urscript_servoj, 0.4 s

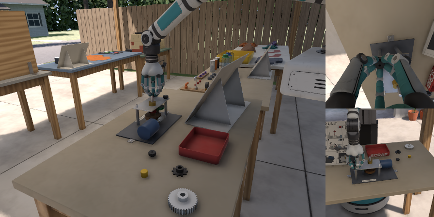R joints -3 64 61 0 54 -130, 749 37 112, 0 0 -100, -67 74 0, 21, tips 0 -18 147, 17 -6 147, 11 15 146, -11 16 146, -18 -6 146. Torso joints 832. Camera 43 775 438, 61 -70 -37, -76 -65 -3
servoj([-0.0515, 1.1211, 1.0682, 0.0030, 0.9477, -2.2605])
rq_move(221)
set_thumb([0.000, -0.018, 0.147])
set_index([0.017, -0.006, 0.147])
set_middle([0.011, 0.015, 0.146])
set_ring([-0.011, 0.016, 0.146])
set_little([-0.018, -0.006, 0.146])
set_torso([0.832])

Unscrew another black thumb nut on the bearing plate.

servoj([-0.0526, 1.1294, 1.0544, -0.0009, 0.9594, -2.9058])
rq_move(218)
set_thumb([0.000, -0.019, 0.147])
set_index([0.018, -0.006, 0.147])
set_middle([0.011, 0.016, 0.146])
set_ring([-0.012, 0.017, 0.147])
set_little([-0.019, -0.006, 0.146])
